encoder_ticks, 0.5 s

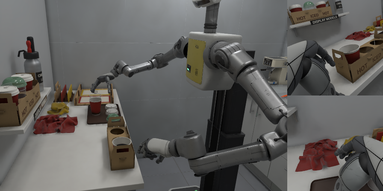R joints 9 67 -26 115 38 -38 85, 620 -373 1046, 25 59 -77, 92 -39 -1, 104, tips 9 -10 133, 25 111 135, 7 113 135, -12 113 132. L joints -20 58 -12 106 -63 26 127, 429 321 963, 18 -50 -85, -87 33 -37, 47, tips 12 -8 134, 16 -94 136, 6 -47 81, -11 -36 72. Torso joints 876. Base. Camera 622 1126 1505, -19 -93 -31, -98 19 2
2154,2806,1750,3352,2486,1621,3018,104,9,-10,133,25,111,135,7,113,135,-12,113,132,1821,2704,1912,3256,1335,2341,3491,47,12,-8,134,16,-94,136,6,-47,81,-11,-36,72,876,0,0,2048

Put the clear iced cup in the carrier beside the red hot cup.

2171,2887,1710,3180,2664,1781,2894,104,9,-11,134,25,112,135,7,113,135,-12,113,132,1822,2702,1912,3254,1335,2341,3489,47,11,-8,134,16,-94,135,6,-46,80,-11,-36,72,878,0,0,2048
